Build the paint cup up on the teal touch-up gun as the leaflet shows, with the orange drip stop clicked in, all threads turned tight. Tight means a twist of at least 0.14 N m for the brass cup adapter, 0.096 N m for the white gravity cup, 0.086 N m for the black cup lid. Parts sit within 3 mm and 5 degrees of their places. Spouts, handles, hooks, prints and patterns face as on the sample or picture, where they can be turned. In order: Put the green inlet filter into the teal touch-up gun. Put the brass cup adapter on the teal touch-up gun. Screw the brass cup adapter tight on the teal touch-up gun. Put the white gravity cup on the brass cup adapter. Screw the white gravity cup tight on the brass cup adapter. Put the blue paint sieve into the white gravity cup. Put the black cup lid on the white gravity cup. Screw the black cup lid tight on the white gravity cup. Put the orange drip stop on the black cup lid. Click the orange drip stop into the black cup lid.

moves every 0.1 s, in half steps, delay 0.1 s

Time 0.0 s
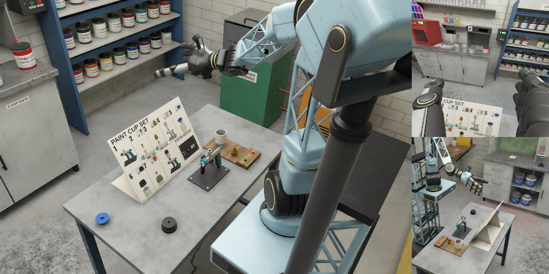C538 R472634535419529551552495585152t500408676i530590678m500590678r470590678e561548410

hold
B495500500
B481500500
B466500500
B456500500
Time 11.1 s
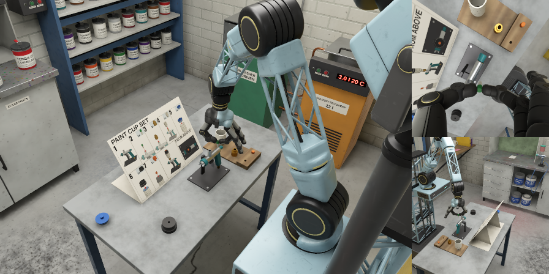C538 R515713512501600500598499479007t500482658i530605671m500513660r470600674e536562433

R476514488
R491516495
hold
hold
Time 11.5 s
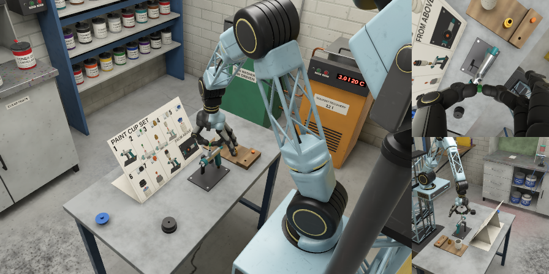C538 R508714509501600500598499482007t500482658i530601673m500513660r470600674e533562432

R498500499
hold
R500500500
hold
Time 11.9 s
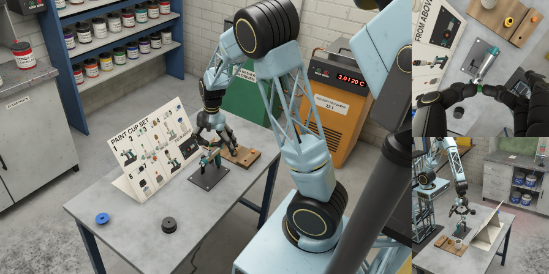C538 R508715509501600500598499482007t500482658i530601673m500513660r470600674e533562432

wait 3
R500500500500500503500
R500502500
R500502500500500503500
R499502502500500503500
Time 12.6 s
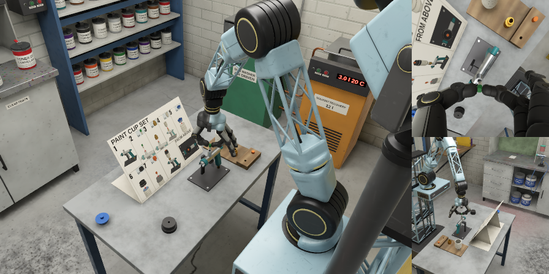C538 R508715509500600500598500482007t500482658i530601673m500513660r470600674e534562433

R500502500499500504500
R502502501
R502502501
R499504502500500503500
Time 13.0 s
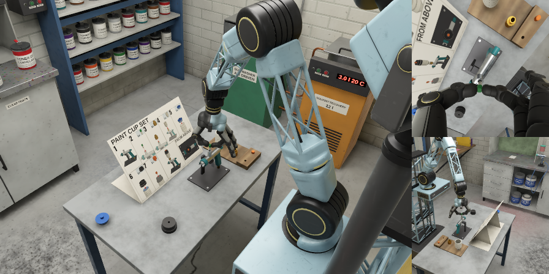C538 R508715509497600499598502482007t500482658i530601673m500513660r470600674e535562433

R500506500
R500510500500500503500
R498516499499500502500
R500522500
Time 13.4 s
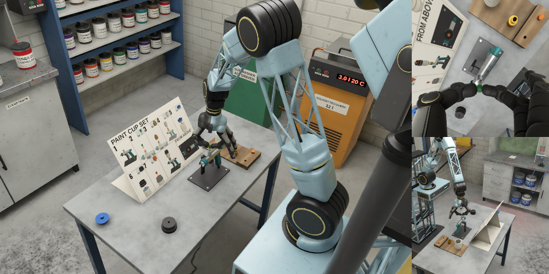C538 R508717509496600499598504482007t500482658i530601673m500513660r470600674e535562434

R502522501
R501518498
hold
R500502500
